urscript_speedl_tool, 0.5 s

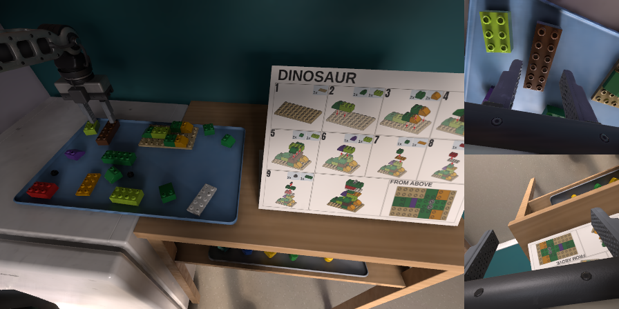R 351 200 61, 0 100 0, -97 0 26, 110. L -378 367 503, -1 100 0, 100 1 3, 45. Base. Head 15 46. Camera 432, 0 72 70, 100 0 0

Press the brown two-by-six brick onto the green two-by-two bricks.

speedl(in_tool([0.000, 0.000, 0.000, 0.00, 0.00, 0.00]), a=5) # right
rq_move(0) # right
speedl(in_tool([-0.005, -0.003, 0.067, -0.02, 0.00, 0.02]), a=5) # left
rq_move(150) # left
set_base([0.000, 0.000, 0.000])
set_head([0.00, 0.00])
